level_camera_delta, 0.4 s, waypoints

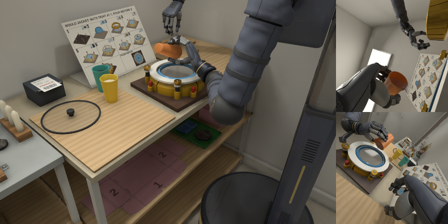R 27 423 1338, 0 100 0, -61 0 -79, 40, tips 14 19 124, 24 74 125, 6 75 125, -10 40 66, -21 39 60. L 12 417 1052, -93 10 36, -10 86 -50, 49, tips 15 -16 124, 21 -81 125, 4 -79 125, -13 -77 122, -28 -76 109. Base. Camera 1396, 0 56 83, 100 1 0

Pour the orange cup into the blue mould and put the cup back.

R500500500500500500501t500500500i500500500m500500500r500500500l500500500 L498502497506500494485t500486498i500508499m500504499r500501500l500500500 B500500500
